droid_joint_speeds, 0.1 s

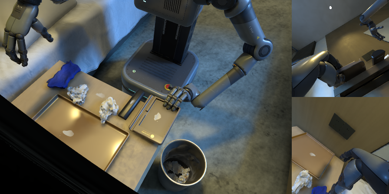R joints 45 51 -20 117 48 -100 46, 595 -208 238, 0 0 -100, 100 0 0, 96, tips 17 -13 122, 29 106 124, 6 107 125, -18 107 121. L joints -14 49 -37 96 -129 -73 162, 435 206 22, 99 -16 -2, -2 0 -100, 1, tips 16 -36 124, 24 -53 124, 6 -54 124, -13 -56 121. Torso joints 275. Camera 853 303 696, -51 -23 -83, -49 87 5

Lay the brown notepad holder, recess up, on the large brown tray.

[0.00, 0.00, -0.01, -0.01, 0.00, 0.00, 0.00, 0.00, 0.000, 0.000, 0.000, 0.000, 0.000, 0.000, 0.000, 0.000, 0.000, 0.000, 0.000, 0.000, -0.21, 0.34, 0.26, 0.78, 0.46, 0.59, -0.34, 1.00, 0.000, 0.000, 0.000, 0.000, 0.000, 0.000, 0.000, 0.000, 0.000, 0.000, 0.000, 0.000, 0.001]
